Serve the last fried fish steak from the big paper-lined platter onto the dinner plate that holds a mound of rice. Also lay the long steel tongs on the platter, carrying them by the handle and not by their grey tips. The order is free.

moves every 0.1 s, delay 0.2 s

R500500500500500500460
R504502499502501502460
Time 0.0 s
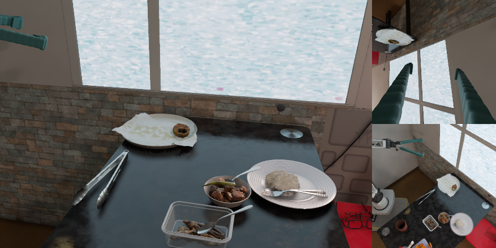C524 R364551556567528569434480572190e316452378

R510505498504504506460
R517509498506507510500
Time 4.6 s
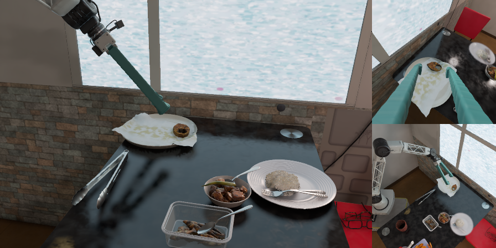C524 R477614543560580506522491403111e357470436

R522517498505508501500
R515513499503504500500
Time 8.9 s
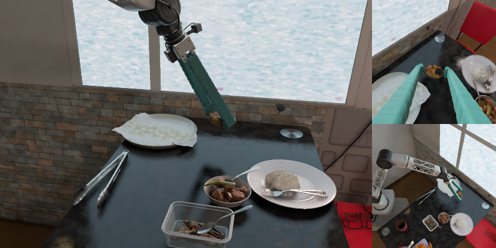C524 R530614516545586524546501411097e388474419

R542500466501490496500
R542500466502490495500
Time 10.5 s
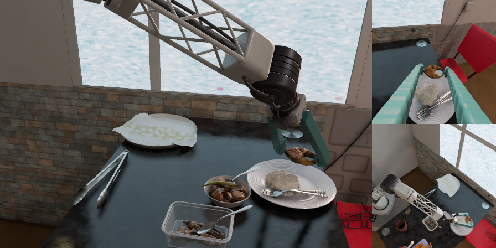C524 R586623472540572556582499442096e429492389

R499517501500500502500
R499521500
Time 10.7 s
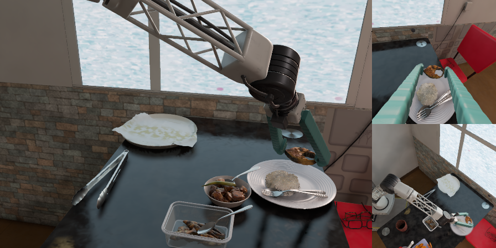C524 R585623472541572556581499442096e429491389

R499517500
R499515500
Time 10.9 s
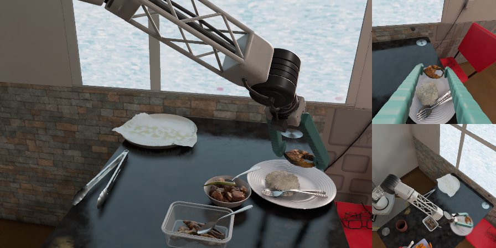C524 R585627472540573556581500442096e430493390

R499513500500500501500
R499510500
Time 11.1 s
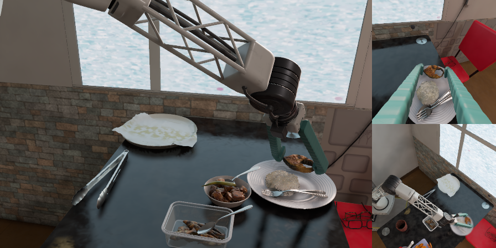C524 R585630472539573556581500442096e432494390

R499507500
R500504500
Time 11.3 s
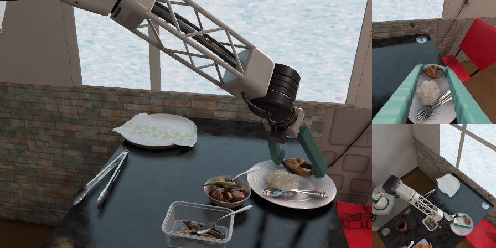C524 R585633472539573556581501442096e433495390

hold
hold
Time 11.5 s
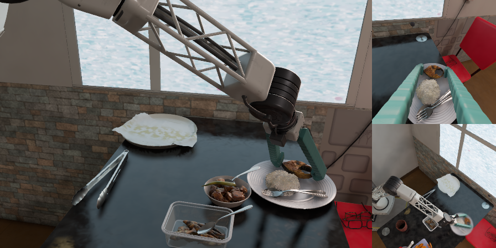C524 R585635472539573556582501442096e434496390

hold
R500499500500500500515
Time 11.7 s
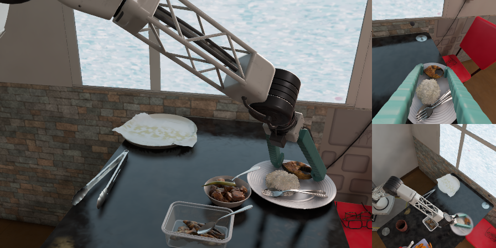C524 R585636472539573556582501442096e434496390

hold
hold
hold
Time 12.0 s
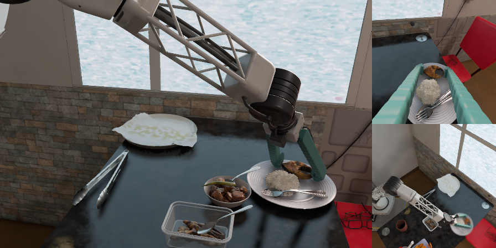C524 R585635472539573556582501442096e434496390

hold
hold
